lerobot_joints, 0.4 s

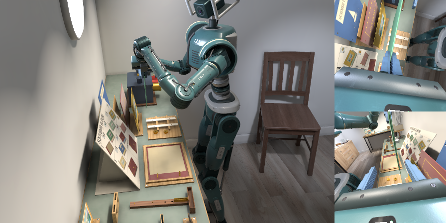R joints 14 35 -14 115 -70 71 -59, 379 -80 276, -1 99 -17, 100 1 0, 75. L joints 67 48 -40 114 103 -99 -25, 400 150 365, 1 -50 -87, -100 -1 0, 4. Torso joints 495. Base. Camera 402 1633 909, -6 -89 -45, -99 9 -5
{"right_j1.pos": 13.5, "right_j2.pos": 34.8, "right_j3.pos": -13.7, "right_j4.pos": 115.3, "right_j5.pos": -70.4, "right_j6.pos": 70.6, "right_j7.pos": -58.8, "right_grip.pos": 68, "left_j1.pos": 66.9, "left_j2.pos": 48.4, "left_j3.pos": -39.8, "left_j4.pos": 114.4, "left_j5.pos": 103.2, "left_j6.pos": -98.7, "left_j7.pos": -25.3, "left_grip.pos": 3, "t1.pos": 495.1, "forward.pos": 0.0, "left.pos": 0.0, "turn_left.pos": 0.0}

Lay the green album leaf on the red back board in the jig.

{"right_j1.pos": 13.5, "right_j2.pos": 34.8, "right_j3.pos": -13.7, "right_j4.pos": 115.3, "right_j5.pos": -70.4, "right_j6.pos": 70.6, "right_j7.pos": -58.8, "right_grip.pos": 68, "left_j1.pos": 63.7, "left_j2.pos": 51.8, "left_j3.pos": -38.2, "left_j4.pos": 120.7, "left_j5.pos": 104.8, "left_j6.pos": -96.7, "left_j7.pos": -23.0, "left_grip.pos": 0, "t1.pos": 495.2, "forward.pos": 0.0, "left.pos": 0.0, "turn_left.pos": 0.0}
